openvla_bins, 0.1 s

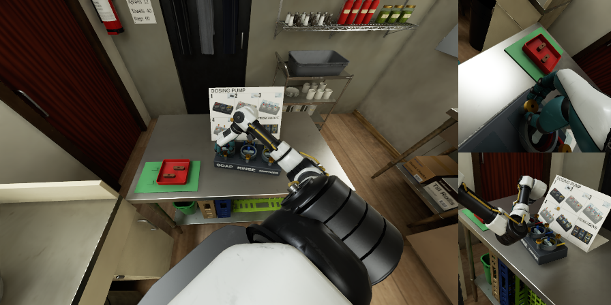R -18 2 750, 1 64 77, -97 18 -14, 17, tips 13 30 124, 24 63 125, 6 62 125, -9 40 60, -21 39 55. Base. Head -40 50. Camera 682, 0 -64 -77

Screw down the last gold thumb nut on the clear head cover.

128 129 128 127 151 155 7 128 130 127 128 127 128 128 127 127 127 129 127 128 129 127 128 128 128 128 128
